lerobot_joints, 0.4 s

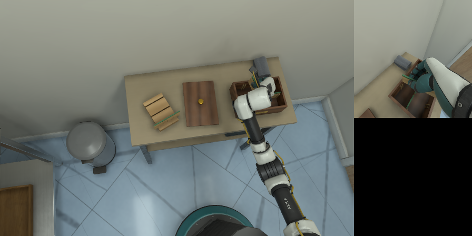R joints 50 26 81 -16 -101 93, 577 -530 999, 48 -7 -87, -24 -97 -5, 0, tips 16 40 124, 21 55 124, 4 54 122, -10 40 66, -21 39 60. Torso joints 284. Base. Camera 411 67 2083, 22 -21 -95, -62 -78 3
{"j1.pos": 49.6, "j2.pos": 26.2, "j3.pos": 80.9, "j4.pos": -16.2, "j5.pos": -101.3, "j6.pos": 92.8, "grip.pos": 0, "thumb_x.pos": 15.9, "thumb_y.pos": 39.6, "thumb_z.pos": 124.0, "index_x.pos": 21.2, "index_y.pos": 55.0, "index_z.pos": 123.6, "middle_x.pos": 4.1, "middle_y.pos": 54.4, "middle_z.pos": 122.4, "ring_x.pos": -9.7, "ring_y.pos": 40.4, "ring_z.pos": 66.4, "little_x.pos": -20.9, "little_y.pos": 39.4, "little_z.pos": 60.0, "t1.pos": 283.8, "forward.pos": 0.0, "left.pos": 0.0, "turn_left.pos": 0.0}

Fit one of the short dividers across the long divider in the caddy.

{"j1.pos": 49.8, "j2.pos": 30.5, "j3.pos": 75.1, "j4.pos": -16.4, "j5.pos": -101.1, "j6.pos": 99.8, "grip.pos": 0, "thumb_x.pos": 17.0, "thumb_y.pos": 46.7, "thumb_z.pos": 121.8, "index_x.pos": 20.8, "index_y.pos": 50.9, "index_z.pos": 122.0, "middle_x.pos": 4.3, "middle_y.pos": 51.5, "middle_z.pos": 120.9, "ring_x.pos": -9.7, "ring_y.pos": 40.4, "ring_z.pos": 66.5, "little_x.pos": -20.6, "little_y.pos": 39.5, "little_z.pos": 60.1, "t1.pos": 283.7, "forward.pos": 0.0, "left.pos": -0.1, "turn_left.pos": 0.0}
